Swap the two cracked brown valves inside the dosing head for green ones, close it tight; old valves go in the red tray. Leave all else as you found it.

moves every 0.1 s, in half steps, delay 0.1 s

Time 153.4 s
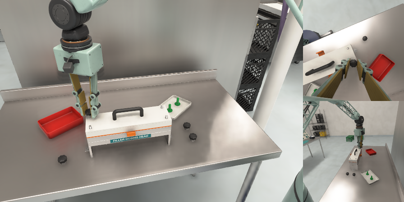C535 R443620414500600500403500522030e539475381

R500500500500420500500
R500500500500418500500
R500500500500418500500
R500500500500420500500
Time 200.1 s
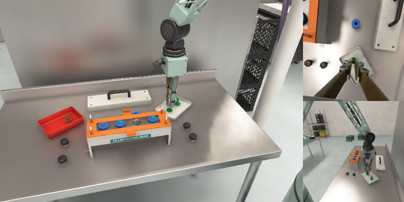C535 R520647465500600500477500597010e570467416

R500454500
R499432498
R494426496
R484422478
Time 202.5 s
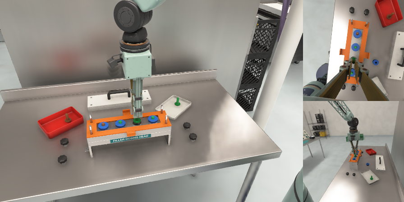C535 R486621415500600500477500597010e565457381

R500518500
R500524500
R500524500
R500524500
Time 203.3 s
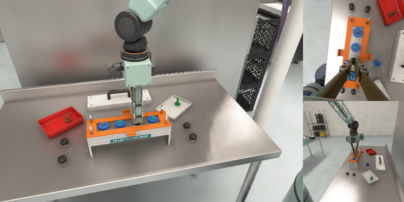C535 R486628415500600500477500597010e561459382

hold
R500504500499500498516
hold
hold
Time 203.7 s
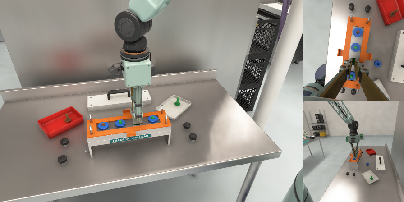C535 R486628415500600500477500597016e561459382

hold
R500488500
R500470500
R500456506500500500524
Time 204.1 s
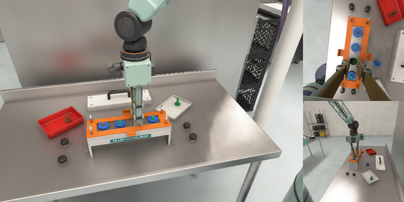C535 R486627415500600500477500597026e561459382

R497456522
R493468549
R490478577
R490496596
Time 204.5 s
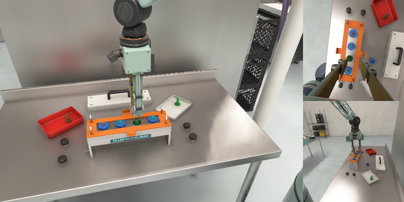C535 R485619422500600500477500597050e565457383

R488516603
R487540601
R488562592
R490578573
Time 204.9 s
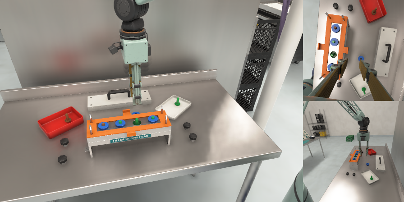C535 R482623444501600498477502597050e561463395

R494588551
R499582528505500503500
R499564511
R500538500
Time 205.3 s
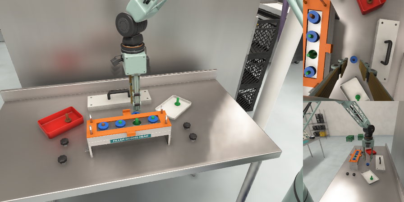C535 R481640453501600498477502597050e552474406

R500516500
hold
hold
hold
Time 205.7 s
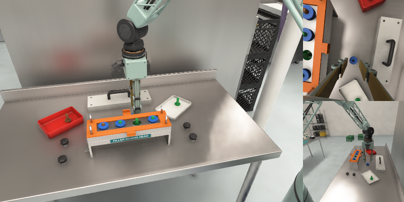C535 R481643453500600500477500597050e550476407

R502516499
R503530501
R503536501
R500528500
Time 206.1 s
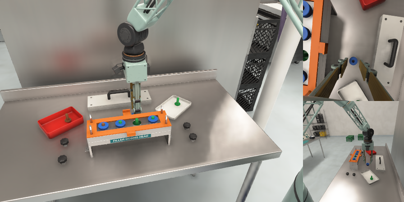C535 R481648453500600500477500597050e549477408

R500514500
R500504500
hold
R500500500500500500460
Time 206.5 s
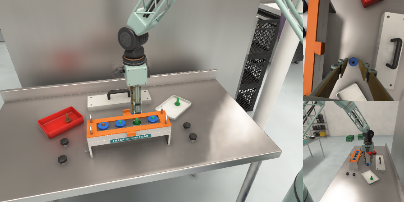C535 R481650453500600500477500597050e548479409

R500500500500500500460
R500500500500500500460
R500500500500500500460
R500500500500500500462
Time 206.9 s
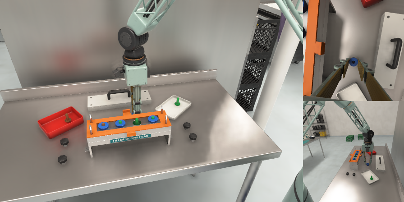C535 R481650453500600500477500597037e548479409

hold
hold
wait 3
R500480500
R499458498
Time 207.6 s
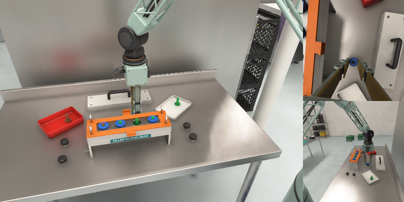C535 R481650453500600500477500597037e548479409

R501430491
R503416482
R503408465
R505412450
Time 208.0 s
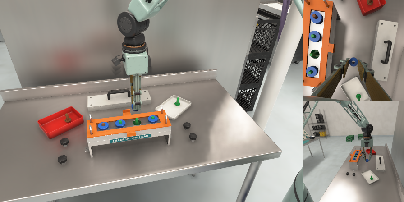C535 R482635451499600500477499597037e554472404

R506422437
R509430425
R508444415
R510456408
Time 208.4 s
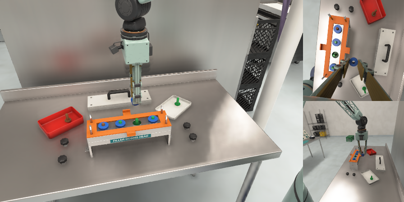C535 R483618436499600501477499597037e563461392

R508476411
R509494419
R504518442
R503530465
